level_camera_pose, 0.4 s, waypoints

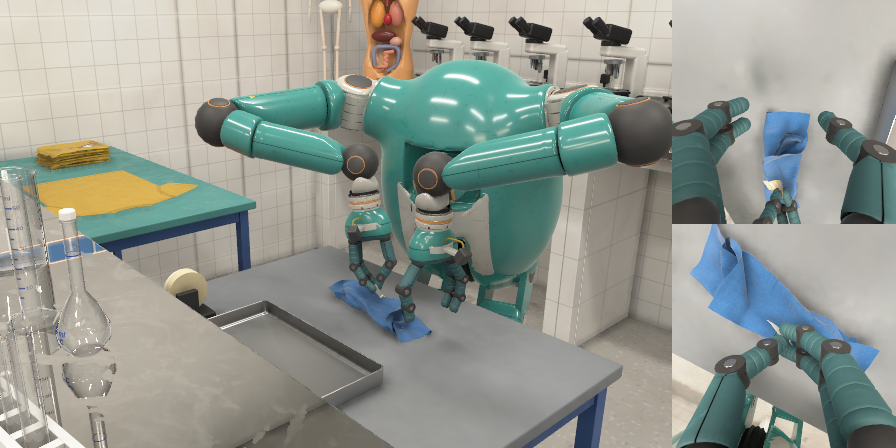R 73 501 1154, 13 98 -12, -93 17 33, 0, tips 0 -4 146, 12 4 148, -12 2 146. L 158 486 1011, 0 100 0, -86 0 -51, 70, tips 0 44 146, 12 -43 146, -12 -43 147. Base. Camera 556, 0 31 95, 100 1 0
R518625539513598488407517533000t500500500i500500500m500500500 L540621503500600500414500449070t500500500i500500500m500500500 B500500500

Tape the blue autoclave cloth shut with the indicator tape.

R518628537493600499412494547000t500508497i500491496m500496498 Li500499500 B501500500
